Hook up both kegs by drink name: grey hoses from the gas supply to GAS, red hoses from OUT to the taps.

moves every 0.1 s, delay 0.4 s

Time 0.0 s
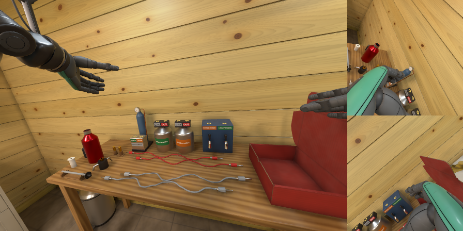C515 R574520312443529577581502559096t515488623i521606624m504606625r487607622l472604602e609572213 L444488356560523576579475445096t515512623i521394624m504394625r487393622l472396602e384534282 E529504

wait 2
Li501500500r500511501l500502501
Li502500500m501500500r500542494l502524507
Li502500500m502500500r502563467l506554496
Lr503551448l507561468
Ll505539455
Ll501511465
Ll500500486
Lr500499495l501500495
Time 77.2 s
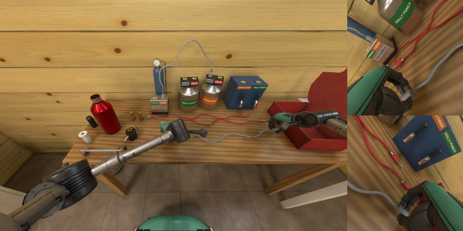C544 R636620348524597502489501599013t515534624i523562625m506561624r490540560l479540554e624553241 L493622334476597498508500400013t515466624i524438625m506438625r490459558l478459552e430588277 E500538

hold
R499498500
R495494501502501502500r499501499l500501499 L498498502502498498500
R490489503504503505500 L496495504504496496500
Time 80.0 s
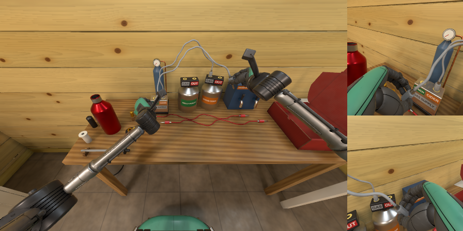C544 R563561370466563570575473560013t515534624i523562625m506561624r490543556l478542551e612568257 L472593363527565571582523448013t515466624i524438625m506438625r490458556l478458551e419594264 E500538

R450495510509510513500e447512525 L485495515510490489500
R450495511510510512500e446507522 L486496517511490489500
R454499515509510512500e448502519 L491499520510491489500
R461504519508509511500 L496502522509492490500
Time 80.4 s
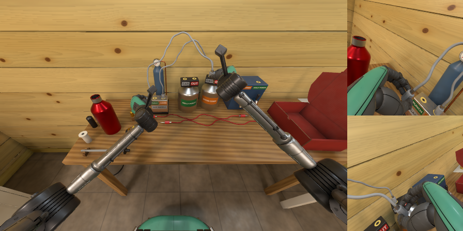C544 R540558376468544584589483543013t515534624i523562625m506561624r490543556l478542551e588581273 L465590371525546585593513465013t515466624i524438625m506438625r490458556l478458551e421596262 E500538

R474507519506507508500 L502505520507494493500
R486508515504504505500 L506506515504496496500t503479492m499511495r500499500
R495504508 L505503508502498498500
hold
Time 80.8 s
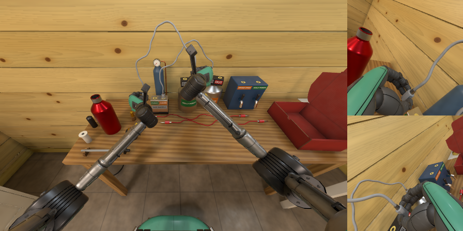C544 R521556383475527593596495528013t515534624i523562625m506561624r490543556l478542551e567582282 L461589379519530593598502479013t515466624i524438625m506438625r490458556l478458551e427596265 E500538

hold
L500500499
hold
hold
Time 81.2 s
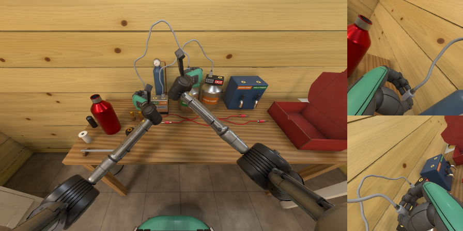C544 R517558387477522595597498524013t515534624i523562625m506561624r490543556l478542551e561581283 L462590384517525595598499483013t516466624i524438625m506439624r490457556l478458551e431596267 E500538

hold
hold
hold
L504500504
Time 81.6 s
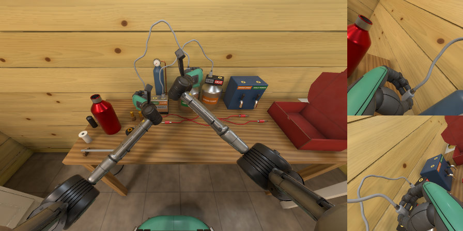C544 R517558387477523595597498524013t515534624i523562625m506561624r490543556l478542551e561582283 L462590384517525595598499483013t516466624i524438625m506439624r490457556l478458551e432596267 E500538

L508500510500500501500
L514500517500500502500e512491516
L517500521500501503500
L516501520
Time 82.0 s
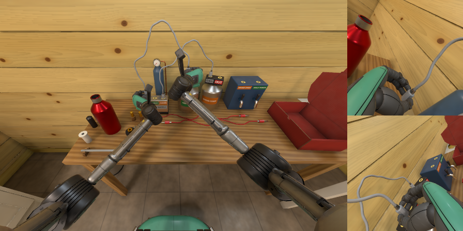C544 R517558387477523595597498524013t515534624i523562625m506561624r490543556l478542551e561582283 L463591384517525595598499483013t516466624i524438625m506439624r490457556l478458551e432596268 E500538

Ri498487495m499489496 L514503516499500502500
L509505510
L504506504
L500504501
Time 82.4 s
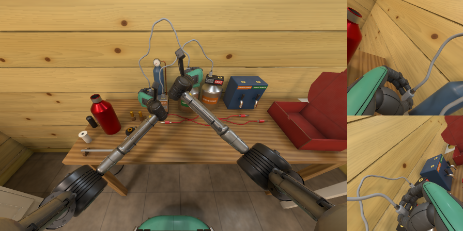C544 R517558387477523595597498524013t515534624i523562625m506561624r490543556l478542551e561582283 L468591392517526595598502482013t516466624i524438625m506439624r490457556l478458551e438592274 E500538

hold
hold
hold
L501502499500501501500
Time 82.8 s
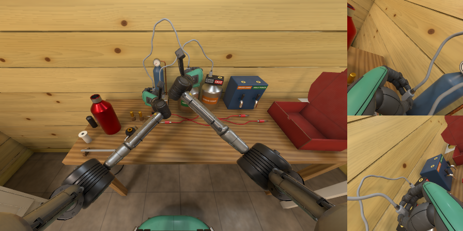C544 R517558387477523595597498524013t514534624i523561625m505561625r490543556l478542551e561582283 L471593395516527595598503482013t516466624i524438625m506439624r490457556l478458551e442590276 E500538

L501504500501501502500
L500505500
L500505500
L500506500t501479492i498512496m500510496
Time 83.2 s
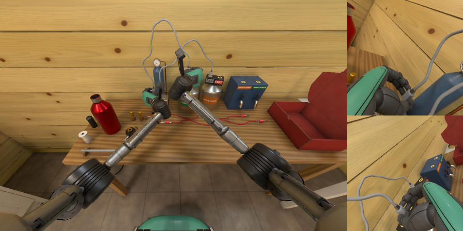C544 R517558387477523595597498524013t514534624i523561625m505561625r490543556l478542551e561582283 L471594395517527595598504482013t516466624i524438625m506439624r490457556l478458551e441590276 E500538

L500506500
L500505499
hold
hold
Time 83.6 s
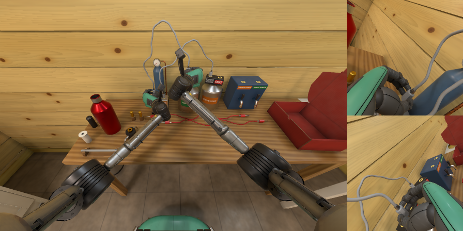C544 R517558387477523595597498524013t514534624i523561625m505561625r490543556l478542551e561582283 L471596395517526595598505481013t516466624i523438625m506439624r490457556l478458551e442590276 E500538

hold
Lt502475489i498513495m499512494
L499501500t503472488i498515495m499514494
L499505500t503470487i498516494m499515493
